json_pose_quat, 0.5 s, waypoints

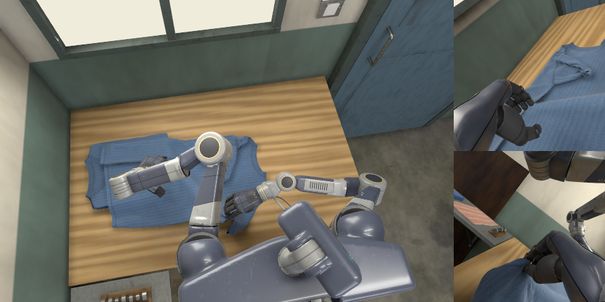R 235 100 127, -17 62 -77, -20 74 64, 0, tips 13 44 124, 22 54 127, 3 46 124, -12 47 122, -28 48 109. L 424 317 162, 1 -13 -99, -85 53 -7, 36, tips 15 -21 124, 21 -72 125, 4 -72 125, -12 -73 122, -28 -75 109. Base. Camera 0 174 1314, 38 -8 -92, -17 -98 2
{"right": {"position": [0.235, 0.100, 0.127], "rotation": [0.045, 0.122, -0.932, -0.339], "gripper": 0.000, "thumb": [0.013, 0.044, 0.124], "index": [0.022, 0.054, 0.127], "middle": [0.003, 0.046, 0.124], "ring": [-0.012, 0.047, 0.122], "little": [-0.028, 0.048, 0.109]}, "left": {"position": [0.424, 0.317, 0.162], "rotation": [0.027, 0.484, -0.873, 0.057], "gripper": 0.036, "thumb": [0.015, -0.021, 0.124], "index": [0.021, -0.072, 0.125], "middle": [0.004, -0.072, 0.125], "ring": [-0.012, -0.073, 0.122], "little": [-0.028, -0.075, 0.109]}, "base": [0.000, 0.000, 0.000]}

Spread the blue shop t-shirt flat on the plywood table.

{"right": {"thumb": [0.020, 0.079, 0.104], "index": [0.018, 0.029, 0.115], "middle": [0.005, 0.038, 0.119]}, "left": {"position": [0.424, 0.403, 0.167], "rotation": [0.014, 0.546, -0.837, 0.030]}}
